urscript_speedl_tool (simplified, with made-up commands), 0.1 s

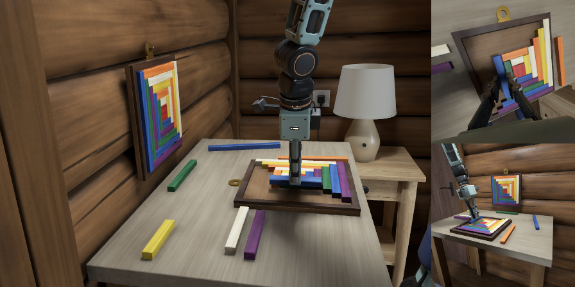R 169 340 813, 7 96 27, 23 -28 93, 19. Base. Camera 403, -1 30 95, 100 5 0

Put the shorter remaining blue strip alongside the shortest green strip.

speedl(in_tool([-0.007, -0.004, 0.046, 0.00, 0.00, 0.00]), a=5)
rq_move(230)
set_base([0.000, 0.000, 0.00])
